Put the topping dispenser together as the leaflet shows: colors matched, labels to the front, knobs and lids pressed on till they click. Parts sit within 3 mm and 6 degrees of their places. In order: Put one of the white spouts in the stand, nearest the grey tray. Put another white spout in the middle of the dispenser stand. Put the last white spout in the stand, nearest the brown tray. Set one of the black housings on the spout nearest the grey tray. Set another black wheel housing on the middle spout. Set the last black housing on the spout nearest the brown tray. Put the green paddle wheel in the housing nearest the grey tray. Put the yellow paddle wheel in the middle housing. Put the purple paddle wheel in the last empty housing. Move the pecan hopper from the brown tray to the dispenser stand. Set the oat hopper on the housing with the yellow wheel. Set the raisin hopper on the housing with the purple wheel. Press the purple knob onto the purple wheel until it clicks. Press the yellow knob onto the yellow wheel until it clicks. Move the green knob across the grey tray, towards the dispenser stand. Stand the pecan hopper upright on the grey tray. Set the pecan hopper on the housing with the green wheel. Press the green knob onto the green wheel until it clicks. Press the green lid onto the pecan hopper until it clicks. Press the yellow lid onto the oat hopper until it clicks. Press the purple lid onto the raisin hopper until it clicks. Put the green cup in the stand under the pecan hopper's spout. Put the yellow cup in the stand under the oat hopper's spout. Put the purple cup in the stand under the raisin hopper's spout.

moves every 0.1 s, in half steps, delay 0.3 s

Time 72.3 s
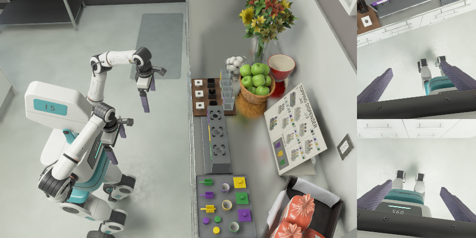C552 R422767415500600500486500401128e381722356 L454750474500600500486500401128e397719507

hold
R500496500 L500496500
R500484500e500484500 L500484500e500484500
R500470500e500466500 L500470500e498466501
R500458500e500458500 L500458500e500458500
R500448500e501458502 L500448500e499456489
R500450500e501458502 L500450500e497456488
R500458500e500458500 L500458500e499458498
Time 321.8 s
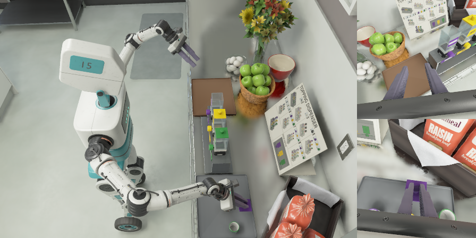C552 R565818377566575500501500400015e452750350 L512761551567569474464500407044e418760602

R499424582
R497426583e519456542
R498428585
R496430586
R497434588
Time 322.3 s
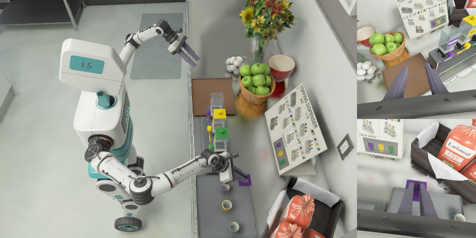C552 R565797399566575501501500400015e457740359 L512761551567569474464500407044e418760602

R496438590e519462560
R494444596
R493448598
R491452599
R490456602e512472578
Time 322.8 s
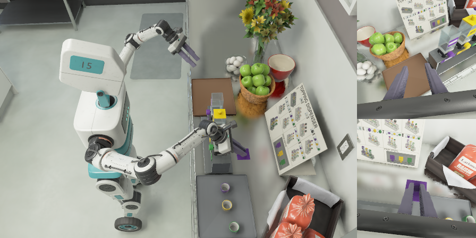C552 R563779424566576501501500400015e462730374 L512761551567569474464500407044e418760602

R488460603
R486462603
R484464602
R482468603
R476472604e494490591
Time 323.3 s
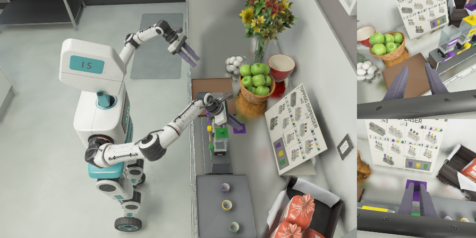C552 R560767452565576500501500400015e466724396 L512761551567569474464500407044e418760602

R469480605e487492590
R459492601e484496580
R450504596e484500569
R443514586e484498556
R442522575e489504543
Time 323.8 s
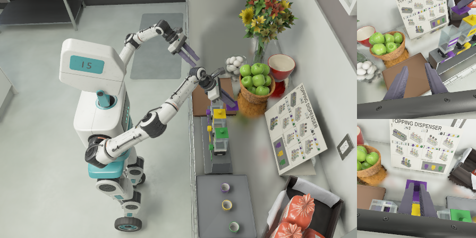C552 R552761481565576500501500400015e464722421 L512761551567569474464500407044e418760602

R457524551e498510525
R479520525e504512509
R493510508
hold
hold
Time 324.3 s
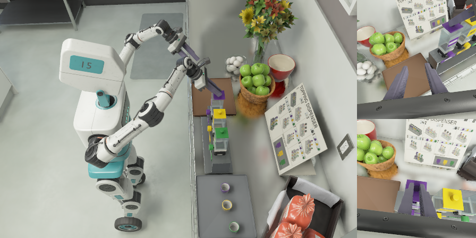C552 R540766498566575500501500400015e462724431 L512761551567569474464500407044e418760602

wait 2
R499502498
R497504499
R498506501500502500500
R500510500
R500512500
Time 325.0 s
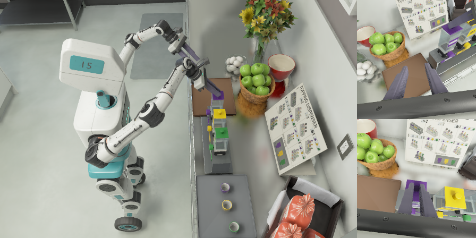C552 R539767498566575501501500400015e462724430 L512761551567569474464500407044e417760602

hold
hold
hold
R501508502501500502500
R503516501499500503500
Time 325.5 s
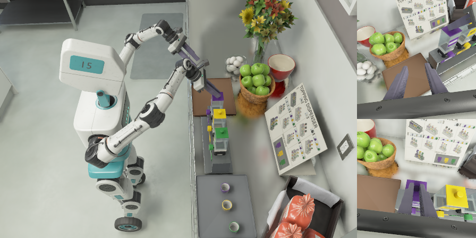C552 R539769498566575500500500400015e462725430 L512761551567569474464500407044e417760602

R503526501500498504500
R504534500499498507500
R504540500
R504544500497500508500
hold
hold
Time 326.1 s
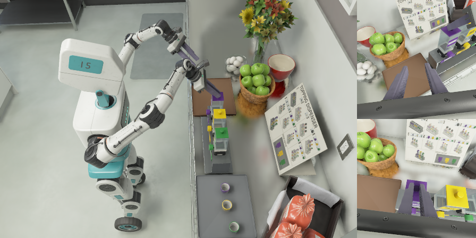C552 R539769498566576501501501400015e463725430 L511760551567569474464500407044e417760602

hold
R504528500496500506500
R502516499497500504500
R500508500
R500500500498500501500
hold
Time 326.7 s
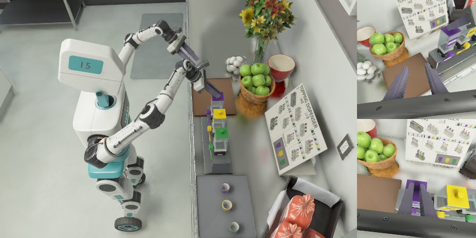C552 R539769498566575501501501400015e463725430 L512761551567569474464500407044e417761602

R499500498
hold
hold
R500500500498502501525
R500500500
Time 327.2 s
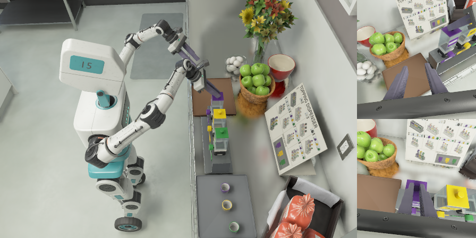C552 R539769498566575501501501400015e463725430 L512761551567569474464500407044e418760602

R500500500500500500500
hold
hold
hold
hold
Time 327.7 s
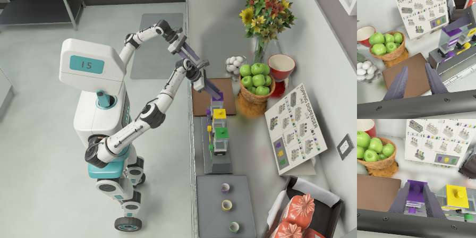C552 R539769498565576500500500400040e463725430 L512761551567569474464500407044e418760602

hold
R486490498499500498528
R472480493
R460480477500500496500e490464460
R456490457500500496500e490460436
R459502431500500496500e494466417
R467514414499500494500e497476404
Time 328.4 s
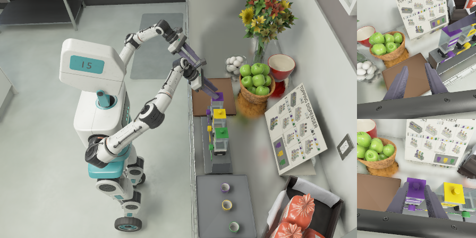C552 R534766496567574500501500400063e461721425 L512761551567569474464500407044e417760602

R473524404499500494500e495484399
R479530397500500496500e492492398
R484534395500500496500e489502399
R489536395500500496500e486510403
R493538395497502495500e483516406
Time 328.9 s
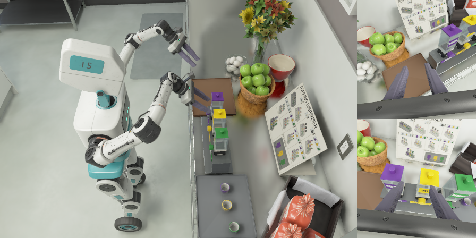C552 R525770473572569501501500400068e460714399 L512761551567569474464500407044e417760602

R497540398499502494500e479522408
R499542399499500494500e475528408
R501540398499500494500
R503542397499502494500
R507542397499502494500
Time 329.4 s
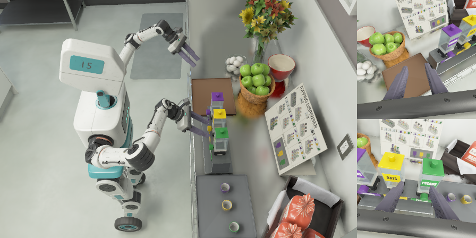C552 R523780444576565501501500400068e454720372 L512761551567569474464500407044e417760602

R511542400497500495500e455552417
R514542398499500494500e447552423
R517542399499500494500e444568427
R520542400499500494500e443580434
R522542401499500494500e437582441
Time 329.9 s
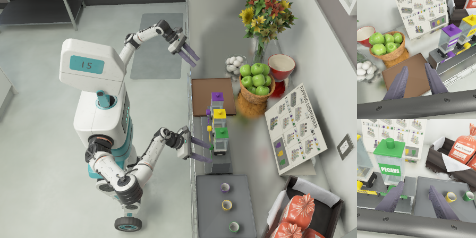C552 R526792416580559501501500400068e442734348 L512761551567569474464500407044e417760602

R524540400499500494500e437572454
R526540400499502494500
R527542401501502493500
R525542402501500493500
R524542400499500494500
